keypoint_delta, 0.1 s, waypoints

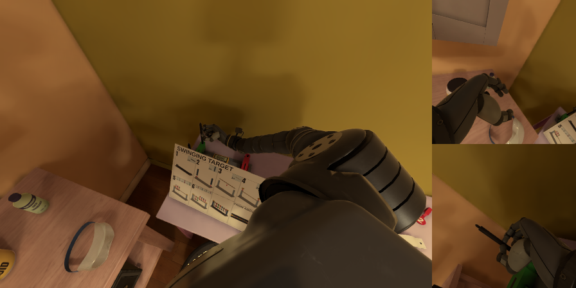R -80 655 529, -98 6 -18, -18 -1 98, 0, tips 19 35 106, 19 53 108, 6 45 63, -10 43 56, -22 42 51. L -497 432 4, 48 58 67, 82 -1 -58, 38, tips 15 -20 124, 24 -73 126, 6 -73 125, -10 -40 66, -21 -39 59. Base. Head -40 54. Camera 774, 0 81 58, 100 0 0

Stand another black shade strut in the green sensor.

R502506500499499500499499500t501520488i504481486m500500500r500499500l500500500 L500499502504502496496502501t500501500i500500500m500500500r500500500l501500499 B500500500 E501500
